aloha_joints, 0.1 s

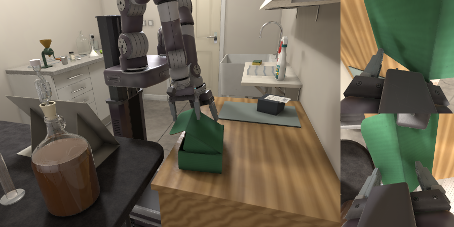R joints 24 8 47 115 41 6 -163, 322 -289 164, 13 1 -99, 98 14 13, 82. L joints -55 66 -11 104 119 -19 -167, 379 -160 102, 34 0 -94, -93 17 -34, 63. Torso joints 781. Base. Camera 578 -1034 519, -37 84 -40, 92 38 -5
[-0.962, 1.146, -0.186, 1.813, 2.076, -0.328, -2.908, 0.67, 0.414, 0.132, 0.818, 2.004, 0.720, 0.098, -2.843, 0.87, 0.781, 0.000, 0.000, 0.000]

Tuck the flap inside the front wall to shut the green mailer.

[-0.963, 1.160, -0.183, 1.802, 2.065, -0.334, -2.896, 0.67, 0.401, 0.140, 0.895, 1.927, 0.743, 0.093, -2.855, 0.87, 0.780, 0.000, 0.000, 0.000]
